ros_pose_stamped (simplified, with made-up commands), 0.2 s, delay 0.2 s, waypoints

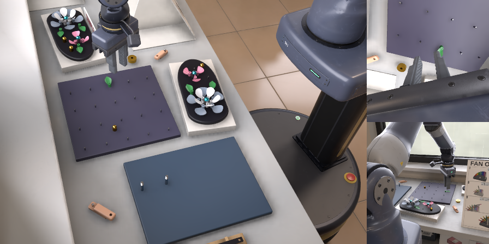R 591 -171 69, 0 0 -100, 91 41 0, 26. Base. Camera 863 580 815, -35 -53 -77, -88 47 7
pose: {position: {x: 0.5912, y: -0.1710, z: 0.0691}, orientation: {x: -0.543, y: -0.840, z: 0.001, w: 0.002}}
gripper: {position: 0.0260}
base: {forward: 0.0000, left: 0.0000, turn_left: 0.000}

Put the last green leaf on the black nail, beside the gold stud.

pose: {position: {x: 0.6207, y: -0.1804, z: 0.0573}, orientation: {x: -0.653, y: -0.757, z: 0.001, w: 0.000}}
base: {forward: 0.0003, left: 0.0000, turn_left: 0.000}
